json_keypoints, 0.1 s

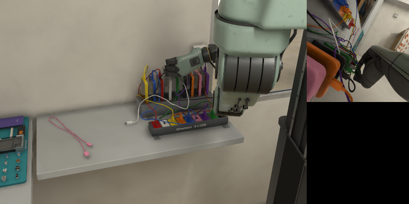R 203 -694 1042, 73 -62 -28, 61 78 -12, 0, tips 23 49 130, 25 62 131, 9 54 75, -14 51 67. Camera 285 672 1612, -2 -88 -47, -100 2 -1
{"arm": {"points": [114.4, -619.9, 1075.2, 196.4, -702.1, 1043.1, 208.6, -686.5, 1040.7], "thumb": [22.9, 48.6, 129.9], "index": [25.2, 61.8, 131.2], "middle": [8.6, 54.5, 75.4], "ring": [-13.7, 51.4, 67.3]}}

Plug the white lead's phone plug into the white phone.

{"arm": {"points": [114.7, -620.4, 1070.5, 196.8, -702.4, 1038.1, 209.0, -686.7, 1035.8], "thumb": [27.9, 79.4, 105.9], "index": [32.2, 33.7, 106.3], "middle": [8.6, 54.5, 74.8], "ring": [-13.7, 51.4, 67.4]}}
